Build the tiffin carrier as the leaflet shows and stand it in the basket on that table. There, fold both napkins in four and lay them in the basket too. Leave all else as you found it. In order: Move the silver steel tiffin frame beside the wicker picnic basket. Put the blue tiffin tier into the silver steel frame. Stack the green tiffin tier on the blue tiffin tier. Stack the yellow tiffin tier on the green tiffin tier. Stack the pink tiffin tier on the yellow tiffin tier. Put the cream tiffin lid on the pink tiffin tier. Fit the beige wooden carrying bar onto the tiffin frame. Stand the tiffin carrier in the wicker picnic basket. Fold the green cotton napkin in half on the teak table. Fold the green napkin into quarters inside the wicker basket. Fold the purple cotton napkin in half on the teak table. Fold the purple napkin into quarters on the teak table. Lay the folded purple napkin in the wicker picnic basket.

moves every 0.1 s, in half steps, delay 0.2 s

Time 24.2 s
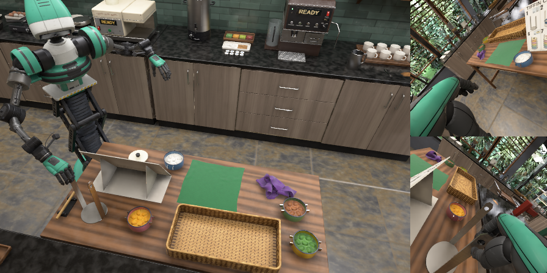C544 R344772464520597490587478456000t516540623i522552625m504553625r488549622l472551609e255737538 L428751655513598488427517566096t515512623i521394624m504394625r487393622l472396602e360745739

Rt504533482m500488494
hold
hold
R500472500
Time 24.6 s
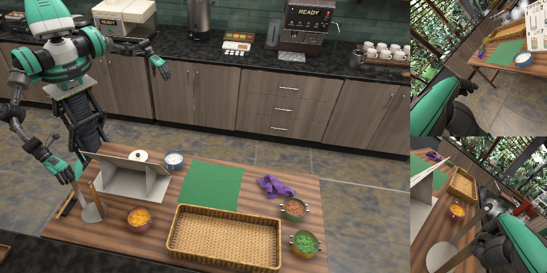C544 R345772465520597490587478456000t516541623i520553625m505553625r488548622l472550609e255737538 L428751655513598488427517566096t515512623i521394624m504394625r487393622l472396602e360745739

R500442500
R500414500
R502400501
R502392501
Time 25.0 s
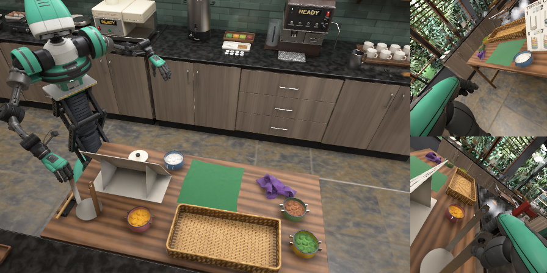C544 R344763464519598490587478456000t515541623i520553625m504553625r488548622l472550609e255734537 L428751655513599489427517566096t515512623i521394624m504394625r487393622l472396602e360745739

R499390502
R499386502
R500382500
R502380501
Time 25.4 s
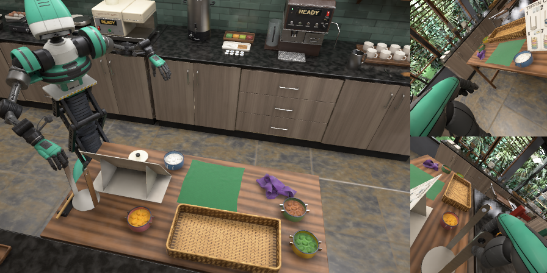C544 R344741464519598490587478455000t515541623i520553625m504553625r488548622l472550609e257726534 L428751655513598489427517566096t515512623i521394624m504394625r487393622l472396602e360745739

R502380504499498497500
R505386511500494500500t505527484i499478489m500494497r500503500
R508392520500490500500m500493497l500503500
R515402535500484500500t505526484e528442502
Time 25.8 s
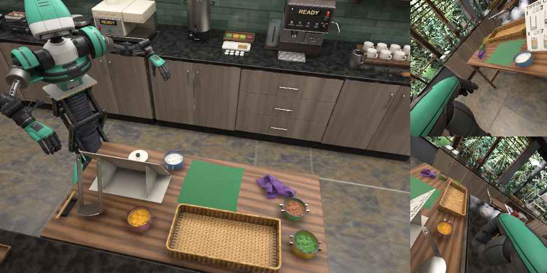C544 R345716465520597490587477457000t515549620i521552625m504548622r488548622l472550609e263714533 L428751655513598488427517566096t515512623i521394624m504394625r487393622l472396602e360745739

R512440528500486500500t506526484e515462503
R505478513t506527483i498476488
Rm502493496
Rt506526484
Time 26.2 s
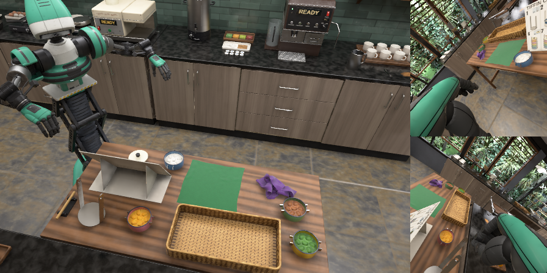C544 R347703470521597492591478464000t514550620i521552626m503548623r488551622l472553609e267706533 L428751655513598488427517566096t515512623i521394624m504394625r487393622l472396602e360745739

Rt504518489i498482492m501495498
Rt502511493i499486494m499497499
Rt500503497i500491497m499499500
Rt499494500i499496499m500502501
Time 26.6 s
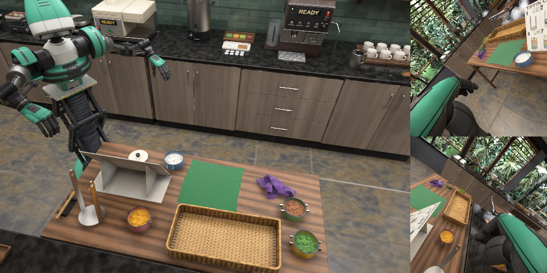C544 R347703470521597492591478464000t515550620i523552626m504548623r488551622l472553609e267706533 L428751655513598488427517566096t515512623i521394624m504394625r487393622l472396602e360745739

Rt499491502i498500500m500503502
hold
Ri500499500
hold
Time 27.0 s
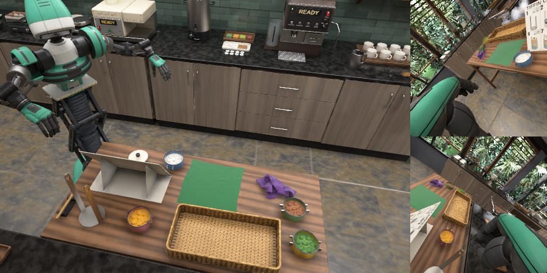C544 R347703470521597492591478464000t514543621i523551626m504549625r488551622l472553609e267706533 L428751655513598488427517566096t515512623i521394624m504394625r487393622l472396602e360745739

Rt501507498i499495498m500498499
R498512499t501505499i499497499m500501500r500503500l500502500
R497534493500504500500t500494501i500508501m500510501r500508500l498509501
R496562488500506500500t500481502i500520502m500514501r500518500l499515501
